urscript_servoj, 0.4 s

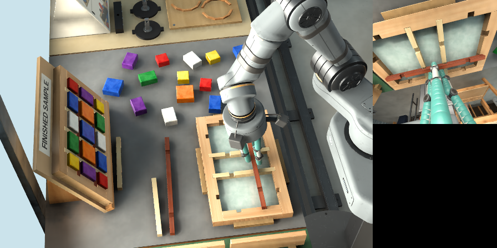R joints 62 -77 23 133 -5 42 -30, 337 -63 43, -20 0 -98, 49 -87 -10, 19. Torso joints 762. Base. Camera 589 786 1351, -5 -60 -80, -99 12 -2
servoj([1.0758, -1.3524, 0.3983, 2.3150, -0.0911, 0.7264, -0.5175])
rq_move(217)
set_torso([0.762])
set_base([0.000, 0.000, 0.0000])

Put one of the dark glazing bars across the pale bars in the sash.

servoj([1.2002, -1.5465, 0.3386, 2.4312, -0.0992, 0.4773, -0.3206])
rq_move(237)
set_base([0.000, 0.000, -0.0001])
